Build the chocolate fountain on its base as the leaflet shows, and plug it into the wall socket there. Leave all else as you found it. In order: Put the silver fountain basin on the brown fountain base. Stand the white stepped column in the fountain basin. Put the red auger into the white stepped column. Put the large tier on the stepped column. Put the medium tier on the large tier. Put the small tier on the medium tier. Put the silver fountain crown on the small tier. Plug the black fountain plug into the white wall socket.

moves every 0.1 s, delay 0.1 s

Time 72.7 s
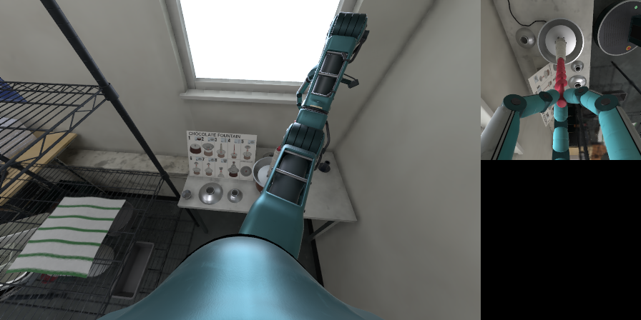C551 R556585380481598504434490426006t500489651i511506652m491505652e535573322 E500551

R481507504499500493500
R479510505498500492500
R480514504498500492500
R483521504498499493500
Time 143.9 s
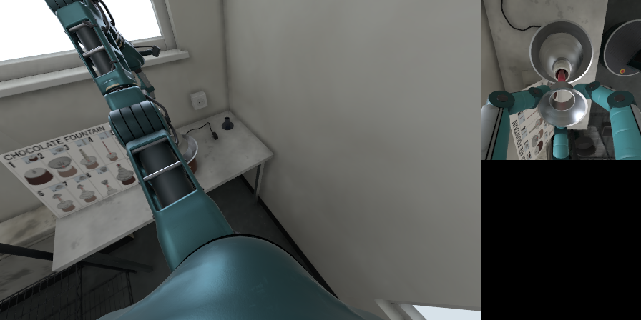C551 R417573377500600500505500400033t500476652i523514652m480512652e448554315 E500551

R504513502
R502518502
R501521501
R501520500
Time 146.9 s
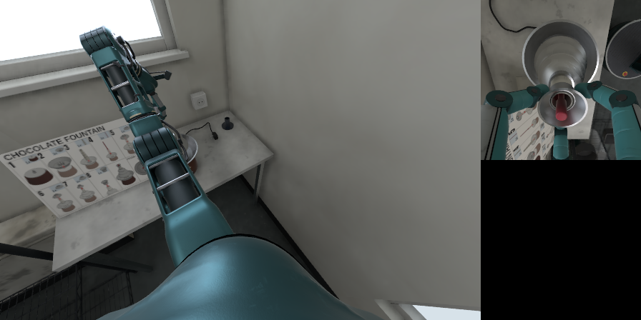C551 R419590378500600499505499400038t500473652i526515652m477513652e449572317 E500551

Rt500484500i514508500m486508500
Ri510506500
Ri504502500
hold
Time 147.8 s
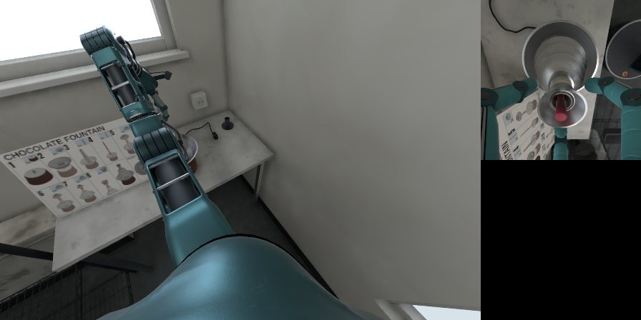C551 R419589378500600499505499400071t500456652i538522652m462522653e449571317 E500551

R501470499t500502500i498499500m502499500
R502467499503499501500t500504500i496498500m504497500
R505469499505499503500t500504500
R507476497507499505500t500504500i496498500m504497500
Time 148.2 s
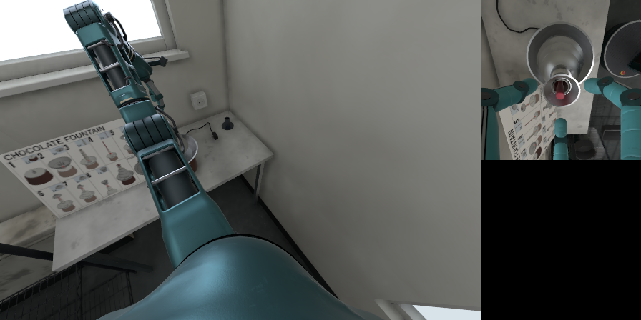C551 R420578377499600501506501400068t500458652i537521652m463521653e449562317 E500551

R510483496509499507500t500501500i499500500m501499499
R513488494511498508500t500504499i494497499m506496498
R515489493513498508500t500501500i499499500m501499500
R516489491514498508500t500503500i497498500m503498500
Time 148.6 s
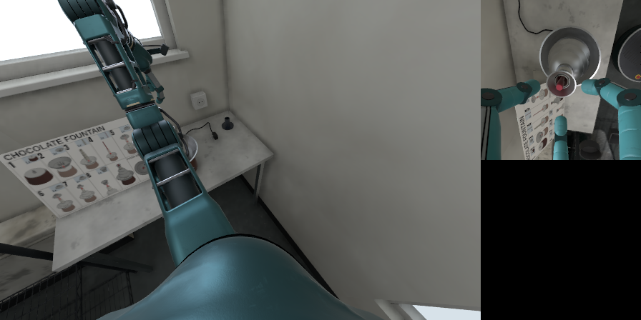C551 R423569376490598514507515401060t500461652i533519652m468519652e451569318 E500551

R517488489514498509500t500507499i491495498m509495498
R518487486514497509500t500501500i498499500m502499500
R520487484515497508500t500499501i502501501m497502501
R520488483514497506500
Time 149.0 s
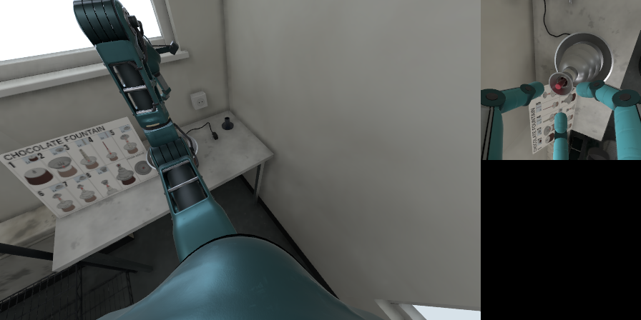C551 R430564372476591534507537407046t500467651i527515651m474515651e455581319 E500551

R518489484511498504500
R513492488507498502500
R508495492505499501500
R504497496
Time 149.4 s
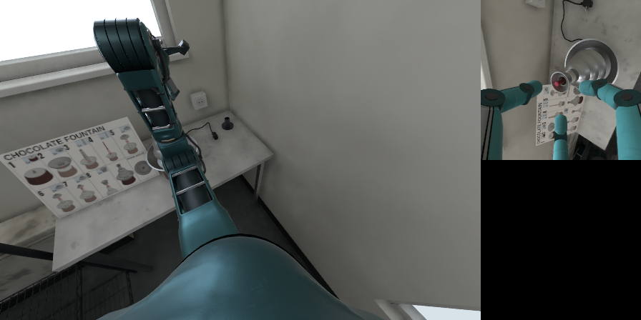C551 R437559366469582549507553416056t500464653i531518653m469518652e458587319 E500551

hold
hold
hold
B502500499
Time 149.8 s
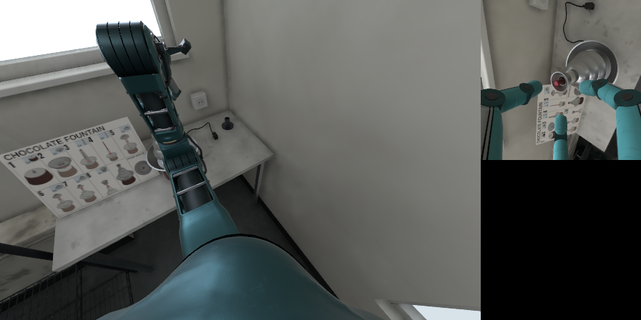C551 R438558365469580550507555417056t500464653i531518653m468518652e459588319 E500551

B510500498
B521500496
B532500495
R500503505 B541500493
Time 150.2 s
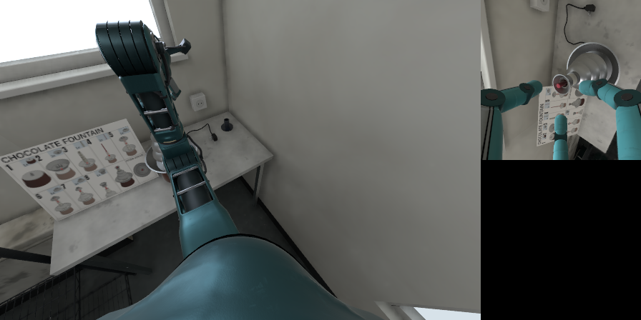C551 R438558365469580551507555417056t500464653i531518653m468518652e458588320 E500551

B550500492
B558499490
B563499489
B566499490
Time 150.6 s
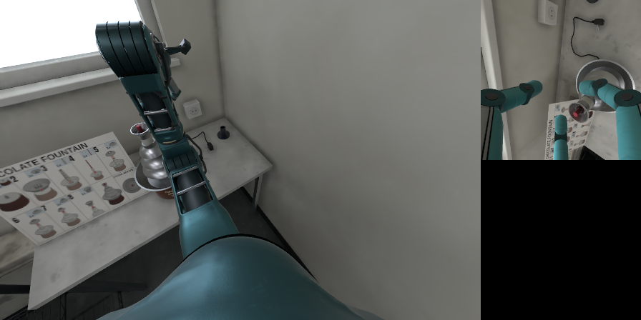C551 R438558365469580551507555417056t500464653i531518653m468518652e459588319 E500551

B568499490
B567499489
B565499490
B562500491
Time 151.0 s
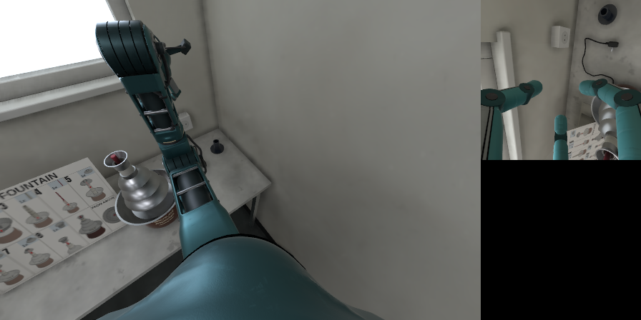C551 R438559364469581550507555417056t500464653i531518653m468518652e459588318 E500551

B556500491
B549500491
B540500492
B531500495
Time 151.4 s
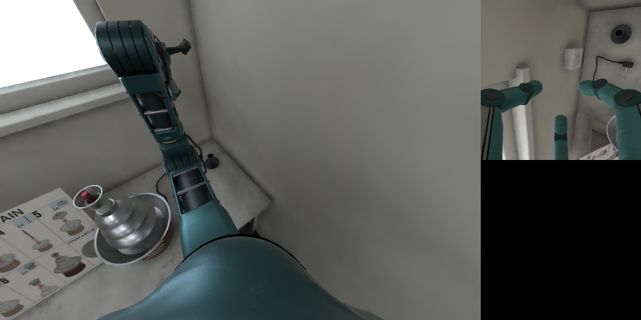C551 R438559364469581550507554416056t500464653i531518653m468518652e459588318 E500551

B520500496
hold
hold
hold
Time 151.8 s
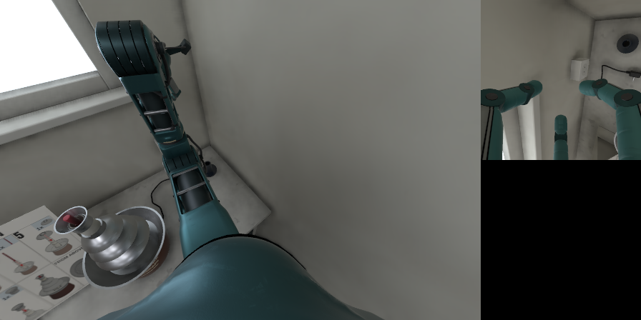C551 R438559364469581550507554416056t500464653i531518653m468518652e458588318 E500551

hold
hold
hold
hold
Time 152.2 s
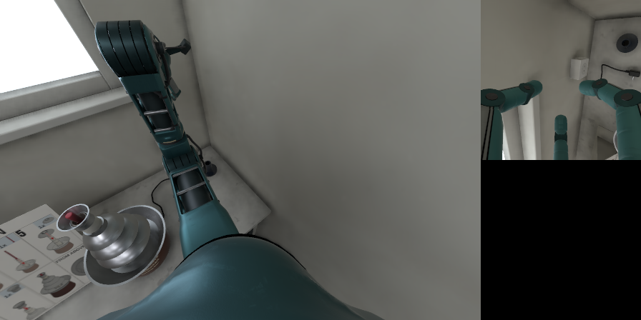C551 R438559365469581550507555417056t500464653i531518653m468518652e458588319 E500551

hold
R500505500499499501500
R499513501498498502500
R499526502495497504500
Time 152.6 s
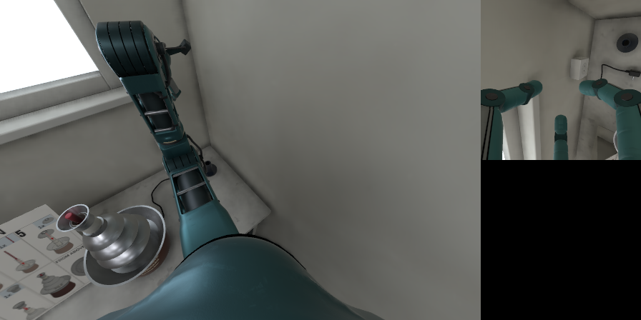C551 R438559365468581550507554416056t500464653i531518653m468518652e459588319 E500551

R498537501493496505500
R499546498490494507500
R500552495487493508500
R502555492486493508500
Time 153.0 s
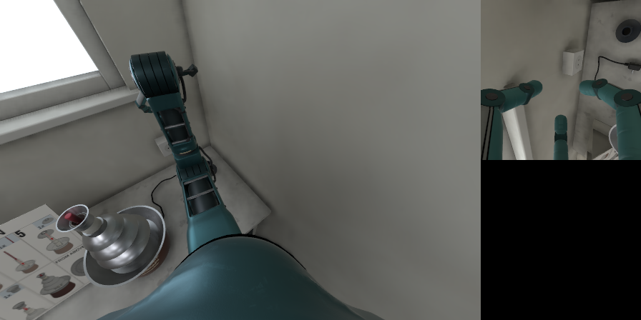C551 R437574364459582539509546412056t500464653i531518653m468518652e466600317 E500551

R503555490485492508500
R503554488484492508500
R504554487484492508500
R505554486484493508500
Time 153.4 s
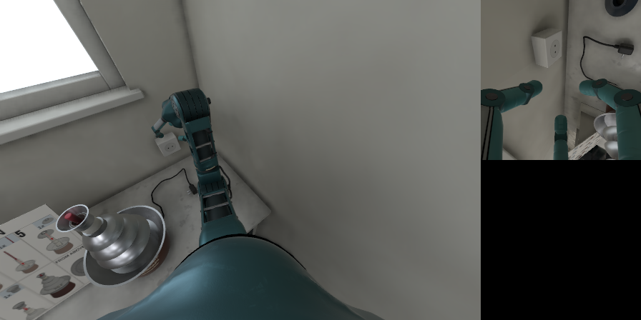C551 R437598359446583516514527405056t500464653i531518653m468518652e477616311 E500551

R505554485484493508500
R505554484484492508500
R506553484484492508500
R507553484484493508500
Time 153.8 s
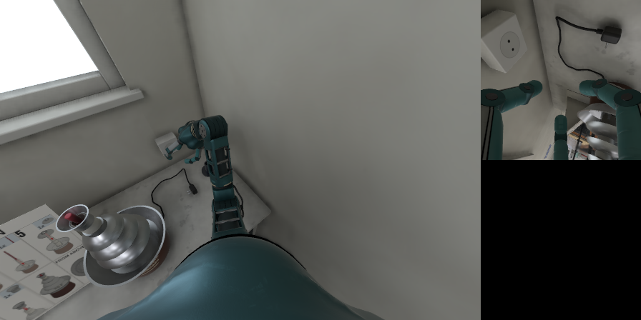C551 R439621352436577490523507403056t500464653i531518653m468518652e487630301 E500551

R507553485485493508500
R506547486486494507500
R506540488488495506500
R505528492492496504500
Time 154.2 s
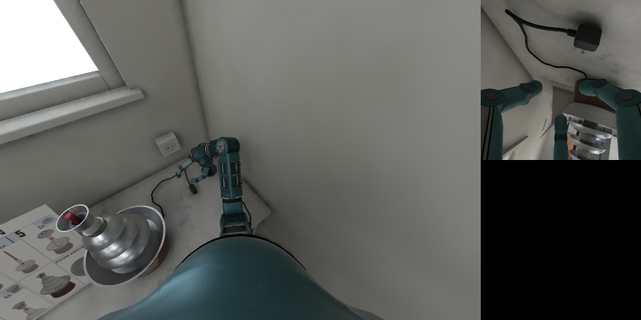C551 R441642345430564467534488407056t500464653i531518653m468518652e493637291 E500551

R503517495495498503500
R501508498
hold
hold
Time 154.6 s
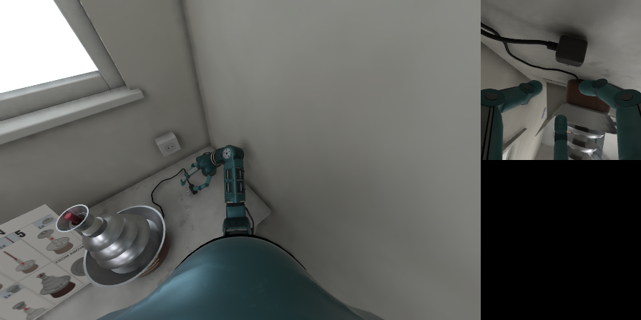C551 R443651342428557459538482409056t500464653i531518653m468518652e494639288 E500551

hold
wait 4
R500502500
R500504500
R500508499499501500500
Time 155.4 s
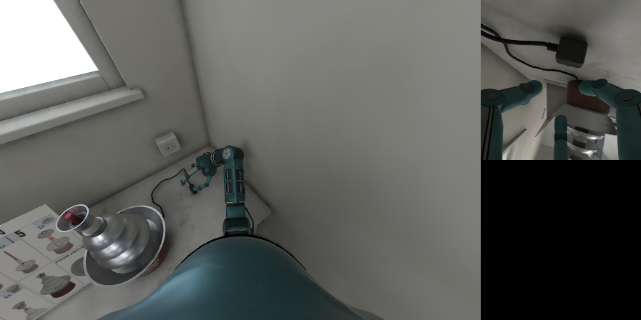C551 R443651342429557459537482409056t500464653i531518653m468518652e494639288 E500551

R500512499499502499500
R500516499500502499500
R499517500500502500500
R500516500
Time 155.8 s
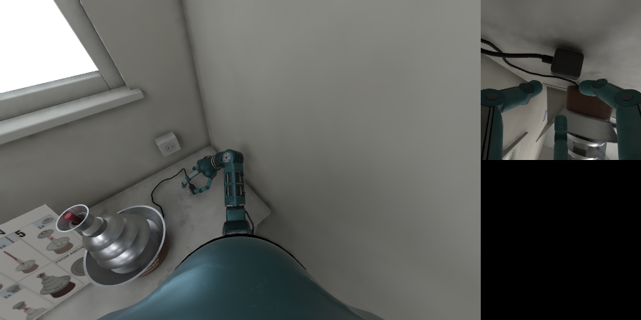C551 R443657342428557461535481408056t500464653i531518653m468518652e494640286 E500551

R500514500
R500509500
R500505500
hold
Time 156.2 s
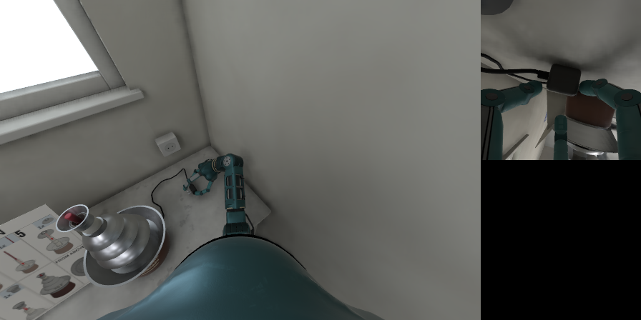C551 R443662342428557461535481408056t500464653i531518653m468518652e494641284 E500551

R500501500
Rt500503500i497499500m502499500
Rt500509500i493496500m507496500
Rt500512500i489494500m510494500
Rt500502500i496498500m505497500
